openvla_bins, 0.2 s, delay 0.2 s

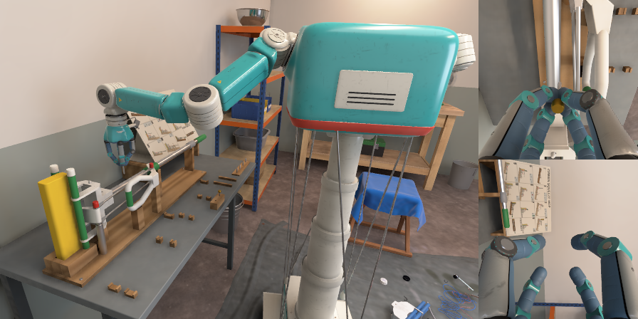R 278 -301 1181, -99 -6 11, 10 -91 39, 42, tips 0 -28 123, 28 0 123, 0 28 123, -28 0 123. L -377 9 887, -4 93 37, 90 -13 42, 0, tips 0 7 123, 7 0 124, 0 -5 123, -5 0 122. Base. Camera 584, 4 -93 -37

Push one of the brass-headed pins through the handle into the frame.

128 128 128 128 128 128 85 128 128 128 128 128 128 128 128 128 128 128 128 121 136 109 128 128 128 0 128 129 130 130 128 130 128 125 131 125 128 130 128 128 128
